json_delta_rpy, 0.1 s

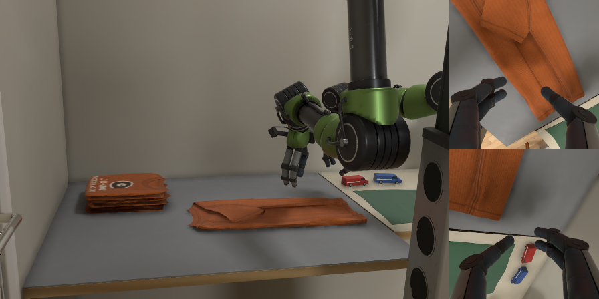R 589 91 907, 45 7 -89, 71 58 41, 32, tips 0 -25 146, 12 25 146, -12 24 146. L 394 253 934, 9 2 -100, 87 -49 7, 55, tips 0 36 146, 12 -36 147, -12 -36 147. Base. Camera -813 463 1307, 97 -1 -24, -1 -100 2

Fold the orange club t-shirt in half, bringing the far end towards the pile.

{"right": {"position": {"x": 1.3, "y": 0.0, "z": -1.5}, "rotation": {"roll": 1.8, "pitch": -0.4, "yaw": -3.0}, "index": {"index_x": 0.0, "index_y": -2.6, "index_z": 1.0}, "middle": {"middle_x": 0.0, "middle_y": -1.4, "middle_z": 1.0}}, "left": {"position": {"x": -0.4, "y": -5.6, "z": -0.7}, "rotation": {"roll": 0.2, "pitch": -0.2, "yaw": -1.2}, "grip": 0.39, "thumb": {"thumb_x": 0.0, "thumb_y": -2.7, "thumb_z": 0.0}, "index": {"index_x": 0.0, "index_y": 1.2, "index_z": 0.0}, "middle": {"middle_x": 0.0, "middle_y": 1.5, "middle_z": 0.0}}}
